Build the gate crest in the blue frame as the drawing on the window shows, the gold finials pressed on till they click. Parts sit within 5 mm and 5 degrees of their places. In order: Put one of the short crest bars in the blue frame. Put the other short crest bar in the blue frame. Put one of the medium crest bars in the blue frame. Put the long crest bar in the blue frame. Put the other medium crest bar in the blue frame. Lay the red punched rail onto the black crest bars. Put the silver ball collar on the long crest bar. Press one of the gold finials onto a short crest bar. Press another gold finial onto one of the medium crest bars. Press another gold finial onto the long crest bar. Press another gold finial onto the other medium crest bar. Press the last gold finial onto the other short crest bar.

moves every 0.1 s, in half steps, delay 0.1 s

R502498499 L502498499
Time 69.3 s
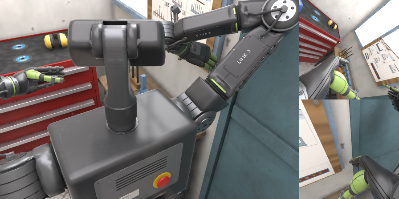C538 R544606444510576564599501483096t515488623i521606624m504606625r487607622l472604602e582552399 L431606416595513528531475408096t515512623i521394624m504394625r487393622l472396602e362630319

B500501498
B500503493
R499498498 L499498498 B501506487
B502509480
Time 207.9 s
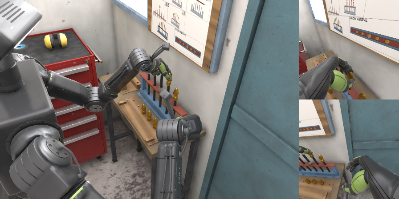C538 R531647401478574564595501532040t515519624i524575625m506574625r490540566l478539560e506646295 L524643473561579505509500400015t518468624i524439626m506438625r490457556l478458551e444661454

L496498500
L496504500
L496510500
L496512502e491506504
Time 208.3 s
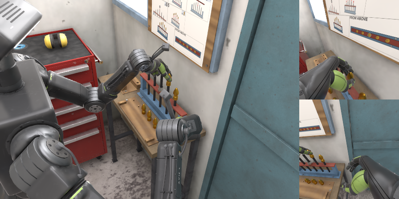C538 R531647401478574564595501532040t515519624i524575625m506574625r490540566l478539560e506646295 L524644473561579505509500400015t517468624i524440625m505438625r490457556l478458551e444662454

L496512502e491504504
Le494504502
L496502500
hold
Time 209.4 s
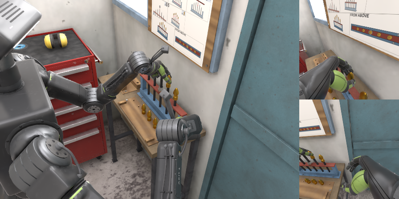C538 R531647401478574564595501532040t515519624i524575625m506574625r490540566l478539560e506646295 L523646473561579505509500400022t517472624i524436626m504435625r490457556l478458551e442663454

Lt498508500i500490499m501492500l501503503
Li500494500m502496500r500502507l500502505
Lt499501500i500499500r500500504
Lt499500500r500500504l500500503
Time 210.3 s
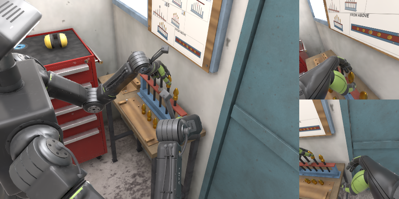C538 R531647401478574564595501532040t515519624i524575625m506574625r490540566l478539560e506646295 L522645473561579505509500400038t515479624i524427625m506427625r490459565l479461559e443662455

L447478498499508498500
L435500499499516498500
L424528499500524496500e420550522
L422552504500526494500e390556528
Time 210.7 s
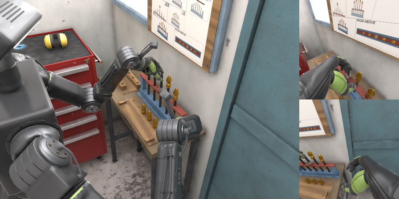C538 R531647401478574564595501532040t515519624i524575625m506574625r490540566l478539560e506646295 L511643472562578500500500400038t515479624i524427625m506427625r490460566l479461559e432669458

L429568512498518496500e384554518
L441576520499508498500e389546503
L454582525e394538494
L460586530500502500500e397528491
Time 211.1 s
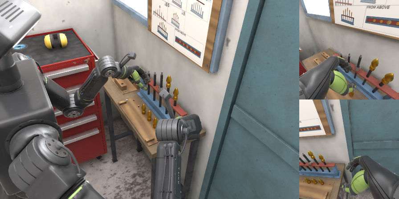C538 R531647401478574564595501532040t515519624i524575625m506574625r490540566l478539560e506646294 L497658475564576493489500401038t515479624i524427625m506427625r490460566l479461559e408679460

L463588531e402520489
L465584530e410514487
L470578526e426506488
L481570521
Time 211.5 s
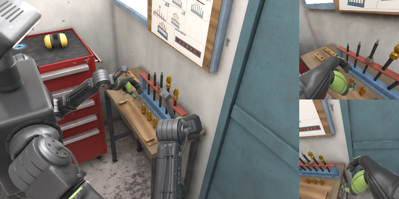C538 R531647401478574564595501532040t515519624i524575625m506574625r490540566l478539560e506646295 L489680482564577492489499401038t515479624i524427625m506427625r490460566l479461559e388682458

L500552511
L512532502
L508514499
hold
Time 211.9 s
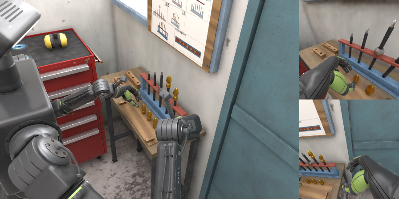C538 R531647401478574564595501532040t515519624i524575625m506574625r490540566l478539560e506646295 L490688484564576492489499401038t515479624i524427625m506427625r490460566l479461559e385683455

hold
hold
hold
hold
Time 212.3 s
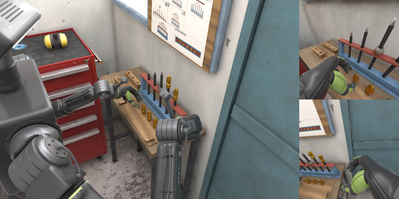C538 R531647401478574564595501532040t515519624i524575625m506574625r490540566l478539560e506646295 L490688484564576492489499401038t515479624i524427625m506427625r490460566l479461559e385683455

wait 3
L499498498
hold
hold
L506508500t500498500i500502500m500502500
L515518500497500499500t500494499i499502500m500503499
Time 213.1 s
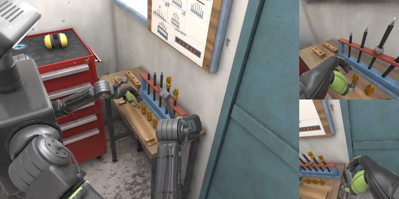C538 R531647401478574564595501532040t515519624i524575625m506574625r490540566l478539560e506646295 L490688484564576492489500401037t515479624i524427625m506427625r490460566l479461559e386683455

L519520499t500498500i500502500m500501500
L516518498t500492499i499503500m500504499r500500499l500500499
L514516498t500502500i500499500m500499500r499500500l501500500
L513514499i500500501m500499500r500500501
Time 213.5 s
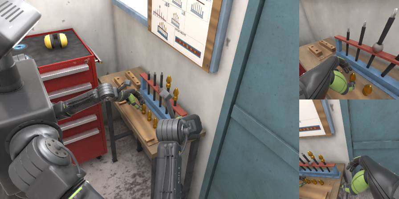C538 R531647401478574564595501532040t515519624i524575625m506574625r490540566l478539560e506646295 L494693483564576491489498401028t515473624i523430625m506431625r490460566l478461559e389684453

L506508500t500504501i500499500m500498501r500500501l500500501
hold
L497498499
hold
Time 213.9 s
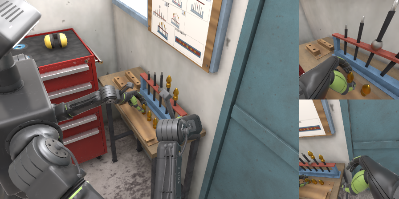C538 R531647401478574564595501532040t515519624i524575625m506574625r490540566l478539560e506646295 L496695483564576492489498401033t515477624i523429625m506429625r490460566l478461560e389684453

Lt500494500i500504500m500505500
hold
Lt500494500i500504500m500505500
Lt500495500i500504500m500505500
Lt500496500i500504500m500505500
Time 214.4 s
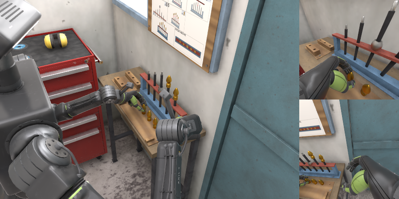C538 R531647401478574564595501532040t515519624i524575625m506574625r490540566l478539560e506646295 L496695483564576492489498401022t515471625i523433625m506434626r490460566l478461560e389684453

Lt500501500i500504501m500501500
Li500504500
Li500506500
Lt500497499i500502499m500502499
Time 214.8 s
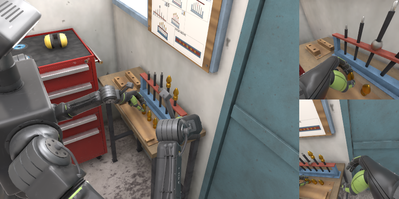C538 R531647401478574564595501532040t515519624i524575625m506574625r490540566l478539560e506646295 L496695483564576492489498401020t515472625i524438626m506436626r490460566l478461560e389684453

Lt501489497i500503498m500505498r500500499l501500499
Lt501484496i499505498m500507498r500500497l501500497
Lt501484496i499507498m500507498
L498494501m500507497r500500497l501500497
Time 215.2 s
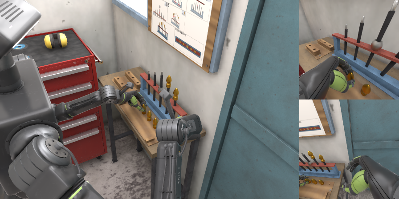C538 R531647401478574564595501532040t515519624i524575625m506574625r490540566l478539560e506646295 L496695483564576492489498401017t515470624i524438625m506437625r490460564l479461558e389684453

L498472501t501486496r500500497l501499497
L498446501r500500497e517492519
L498428501r500500497l500500498e526490526
L501418502r500500497l500500498e535488527
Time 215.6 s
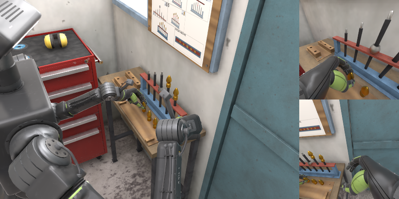C538 R531647401478574564595501532040t515519624i524575625m506574625r490540566l478539560e506646295 L496687483564576492489499401017t515470624i524439625m507437625r490460561l479460555e393683456

L503410503501506502500
L506402504501512502500t501485495r500499498l500499498
L506400504501514502500r500499498
L506400504501514502500t501486496l500499499
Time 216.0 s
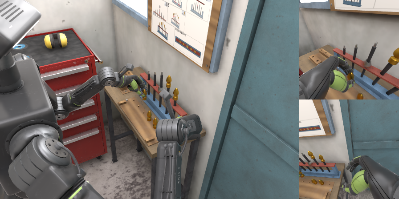C538 R531647401478574564595501532040t515519624i524575625m506574625r490540566l478539560e506646295 L497667484563577488483499401017t515469624i524439625m507437625r490460558l479460552e403678464

L509398505502514504500r499499499l500499499e562454550
L508398503502514504500
L509398505501514502500
L513402505501514502500r500498499l500499500
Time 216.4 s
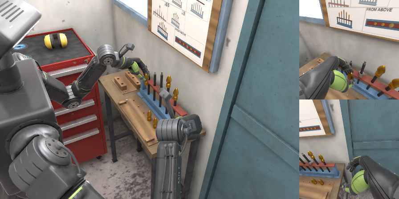C538 R531647401478574564595501532040t515519624i524575625m506574625r490540566l478539560e506646295 L499645484560578483473499404017t515470624i524439625m507437625r490459557l478459551e418667473

L530420505501512502500
L548440506500510500500
L560468508
L562488509
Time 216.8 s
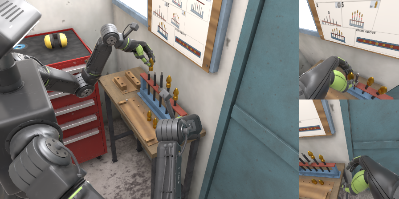C538 R531647401478574564595501532040t515519624i524575625m506574625r490540566l478539560e506646294 L507630485557579478465499406017t515470624i524439625m507437625r490457556l478458551e430656476

L546502507t502484495i498508498m499508497
L528508504t502482494i498509497m499509496
L509512501t502484495i499508498m499508497
L500512500t502486496i499507498m500507497
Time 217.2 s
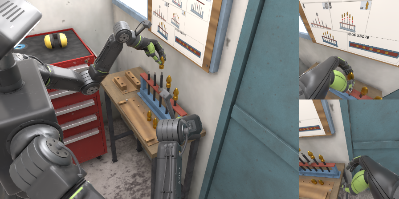C538 R531647401478574564595501532040t515519624i524575625m506574625r490540566l478539560e506646294 L517631486557579478465499406016t515469624i524439625m506437625r490457556l478458551e433655475

hold
L496502502
Lt501486496
L497498499
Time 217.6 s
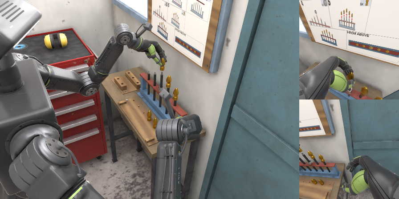C538 R531647401478574564595501532040t515519624i524575625m506574625r490540566l478539560e506646294 L517632487557579478465499406017t516470624i524439626m506437625r490457556l478458551e433656475

hold
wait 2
L497504499
L497512497
L497516497
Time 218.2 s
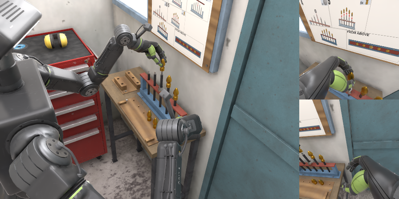C538 R531647401478574564595501532040t515519624i524575625m506574625r490540566l478539560e506646294 L517634486557579478465499406017t516470624i524439626m506437625r490457556l478458551e432657474

L497514499
L496508500
L496502500
hold
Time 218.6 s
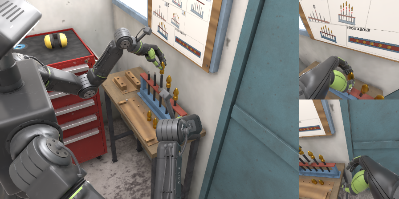C538 R531647401478574564595501532040t515519624i524575625m506574625r490540566l478539560e506646294 L516636486557579478465499406017t516470624i524439626m506437625r490457556l478458551e431658474

hold
hold
L496506502t501480493i498510496m500510496
L496514502t502478492i498511496e489504505
L496516502t502477492m499511495
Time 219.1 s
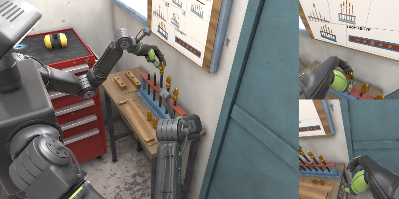C538 R531647401478574564595501532040t515519624i524575625m506574625r490540566l478539560e506646294 L516638486557579478465499406016t515469624i523439625m507438625r490457556l478458551e429659474

L496516502i499511496
L498522501t502474491i498513496m499512495
L498528501t501472489i498515495m500513495
Lt500469487i497517494m500514494
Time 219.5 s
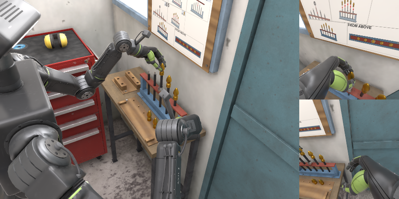C538 R531647401478574564595501532040t515519624i524575625m506574625r490540566l478539560e506646295 L516639486559578478465501406015t518468624i524438626m506438624r490457556l478458551e428660474

Lt501469487
L501524502
hold
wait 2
L500510500
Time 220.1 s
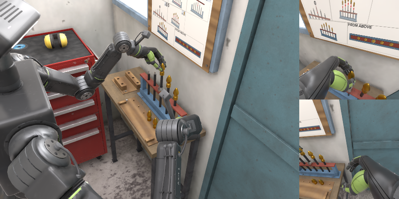C538 R531647401478574564595501532040t515519624i524575625m506574625r490540566l478539560e506646295 L516639486559578478465501406015t519468624i525438626m507438624r490457556l478458551e428661474

L500498500
L500486500
L498476501
L496476500500500500500t501472488i497515494m499513494
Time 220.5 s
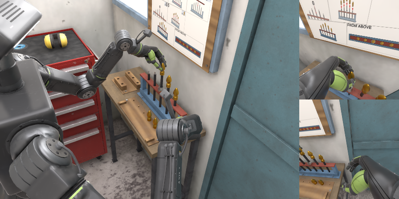C538 R531648401478574564595501532040t515519624i524575625m506574625r490540566l478539560e506646295 L517637487557579478465499406015t518468624i525438626m506438625r490457556l478458551e430658474

L495486498t502469486i497517493m499514493
hold
L497496499
Li496516494m499515493
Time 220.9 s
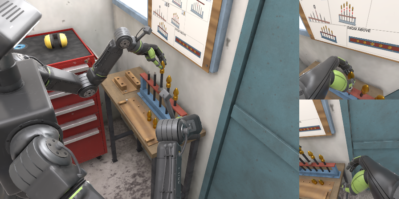C538 R531647401478574564595501532040t515519624i524575625m506574625r490540566l478539560e506646294 L516636486557579478465499406015t518468624i526439626m506438625r490457556l478458551e431658475

hold
hold
hold
L496504500
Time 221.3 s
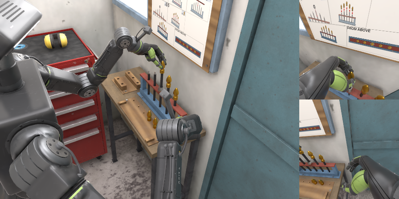C538 R531647401478574564595501532040t515519624i524575625m506574625r490540566l478539560e506646294 L516636486557579478465499406015t518468624i525438626m505439625r490457556l478458551e431658475

L496510500
L496512500t502472488i497515494m501513494
L496510500t502470487i496516494
L497506499t503469486m500514493
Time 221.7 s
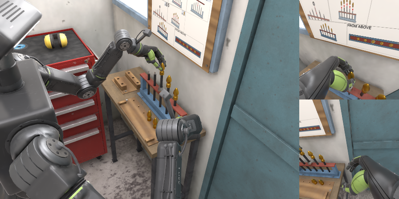C538 R531647401478574564595501532040t515519624i524575625m506574625r490540566l478539560e506646294 L516639486557579478465499406015t518468624i524438626m507438625r490457556l478458551e429660474

hold
Li498517493
hold
Lt501476491i498513496m500511496
L496500502t500492498i498504499m500504499
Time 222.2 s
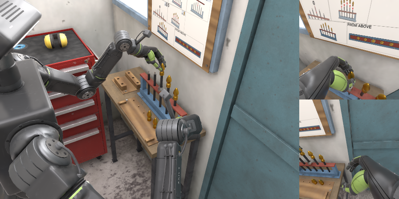C538 R531647401478574564595501532040t515519624i524575625m506574625r490540566l478539560e506646294 L516639486557579478465499406015t519468624i525438625m506439625r490457556l478458551e429660474

Lt499501500i499499500m500499500
L496498500t499503500i499497500m500497500
L496498500t500504500i499495500m500495500
Lt498510500i500489500m500488500r500502503l501502503
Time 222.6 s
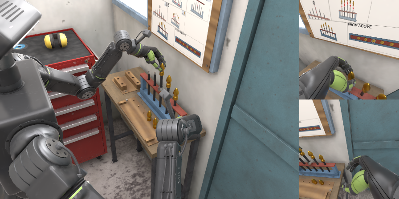C538 R531647401478574564595501532040t515519624i524575625m506574625r490540566l478539560e506646294 L516639486557579478465499406022t519472624i524434626m506435625r490457556l478458551e429660474

Lt497509500i500492500m500491500r500503504l500501503
Lt497505500m500495500r500502506l500501504
Ll500501502
L496494502i500501500l500500502
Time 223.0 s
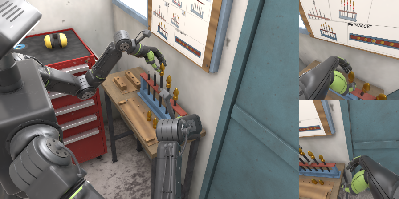C538 R531647401478574564595501532040t515519624i524575625m506574625r490540566l478539560e506646294 L516639486557579478465499406038t516480624i524427626m506427625r490460562l478460555e429660474

L484478504r500500502l501502503
L470466506500498500500r500500502
L455478495499490498500r500500502l501501503
L444500480498482496500r500500502
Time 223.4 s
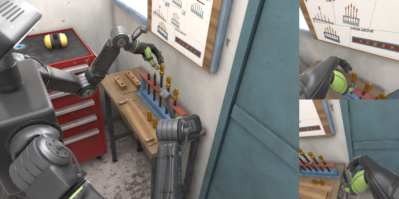C538 R531647401478574564595501532040t515519624i524575625m506574625r490540566l478539560e506646294 L510634487558579480468499405037t515479624i524428626m506427625r490460564l479461558e428659475

L439530463500474496500
L441556453500470496500
L451576455498476496500e442558465
L466588464499488498500
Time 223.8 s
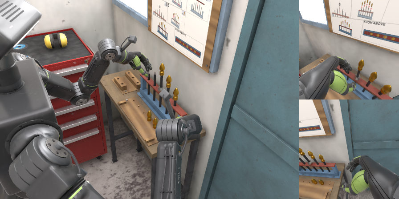C538 R531647401478574564595501532040t515519624i524575625m506574625r490540566l478539560e506646294 L498645478564576491487500401037t515479624i524428626m506427625r490460566l479461559e419670469

L478598472
L485600480
L488600481e427532470
L490598482e432524472
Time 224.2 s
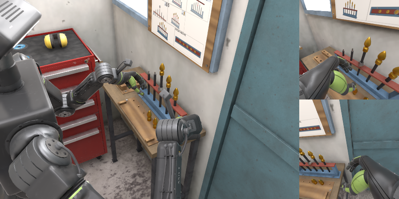C538 R531647401478574564595501532040t515519624i524575625m506574625r490540566l478539560e506646295 L495667474564577492489500401037t515479624i524428626m506427625r490460566l479461559e402679462

L493592483e441520473
L496582486e455514475
L507562491e479510481
L515542494e498506486
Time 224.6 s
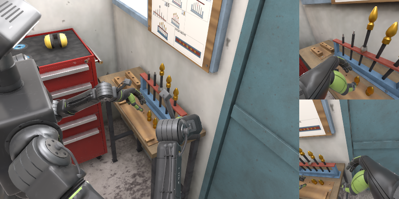C538 R531647401478574564595501532040t515519624i524575625m506574625r490540566l478539560e506646295 L495685471564577492488500401037t515479624i524428626m506427625r490460566l479461559e392683457

L511520495e503502492
hold
hold
L496498502
hold
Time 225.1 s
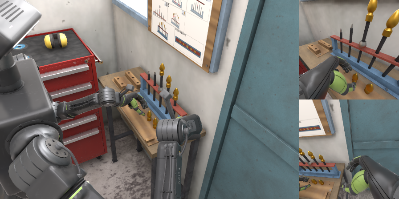C538 R531647401478574564595501532040t515519624i524575625m506574625r490540566l478539560e506646295 L497688470564577492489500401037t515479624i524428626m506427625r490460566l479461559e392683456

hold
hold
L508508503t500497499i500503499m500501500
L515516505499498498500t500491499i500505499m500503500r500500499l500500499
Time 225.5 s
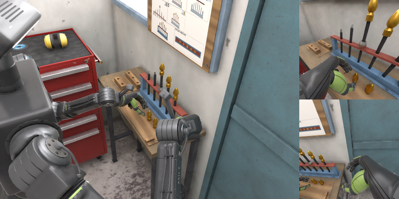C538 R531647401478574564595501532040t515519624i524575625m506574625r490540566l478539560e506646295 L498689471564577492489500401036t515479624i524428626m506427625r490460566l479461559e393683455

L516520502t500497500i500502500m500501500r500499500l500499500
L515518500t500492499i500504500m500504499r500500498l500499499
L514516498t500504500i500498500m500501500r500500501l500500501
L513514499
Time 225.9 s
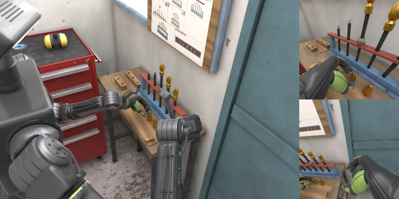C538 R531647401478574564595501532040t515519624i524575625m506574625r490540566l478539560e506646295 L502693471564576493489499401026t515472623i524432625m506430624r490460565l479460559e395684454

L506508500t500505501m500499501
hold
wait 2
Lt500494500i500504500m500505500
hold
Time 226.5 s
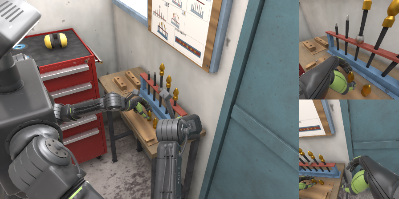C538 R531647401478574564595501532040t515519624i524575625m506574625r490540566l478539560e506646295 L503695471564576493489499401028t515474624i524431625m506432626r490460566l478461560e396684453

Lt500495500i500504500m500505500
Lt500496500i500504500m500505500
Lt500496500i500504500m500505500
Lt499501500i500504500m500506500
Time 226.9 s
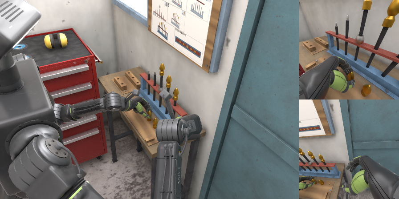C538 R531647401478574564595501532040t515519624i524575625m506574625r490540566l478539560e506646295 L503695471564576493489499401020t516471625i524436625m506436626r490460566l478461560e396684453

Li500504500m500500499
Li500504500
Li500505500
Lt500493498i500501499m500503499
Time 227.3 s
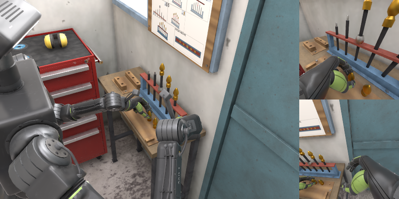C538 R531647401478574564595501532040t515519624i524575625m506574625r490540566l478539560e506646295 L503695471564576493489499401020t515473625i524440626m506437625r490460566l478461560e396684453

Lt501487497i499503499m500507499r500500497l501500498
Lt502483496i498505498m500508498
L498494501t502485496i498507498r500500497l501500497
L498470501t501486496i499508497r500500497l501500497
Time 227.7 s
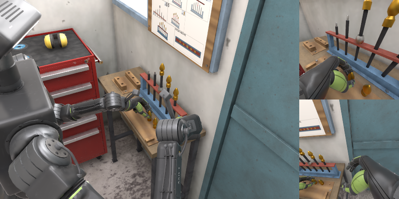C538 R531647401478574564595501532040t515519624i524575625m506574625r490540566l478539560e506646295 L503694471564576493489499401017t515470624i523438625m507438625r490460563l479461557e396684453

L498442501m499508497r500500497e522492517
L497422503r500500497l500500498
L498414510500504500500r500500497l500500498
L495404519501512502500
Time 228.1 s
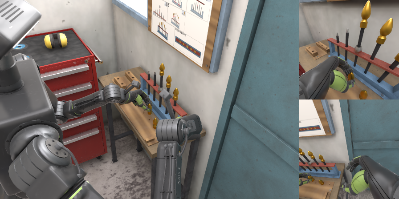C538 R531647401478574564595501532040t515519624i524575625m506574625r490540566l478539560e506646295 L503679472564576492488499401017t515471624i524439625m506439625r490460560l479461554e401682457

L492398532502520504500i499506498m500507497r500499497l500499498e531464559
L490398539500522504500e528456566
L489400541499522503500l500499498e529452564
L489398541501524502500r499499499
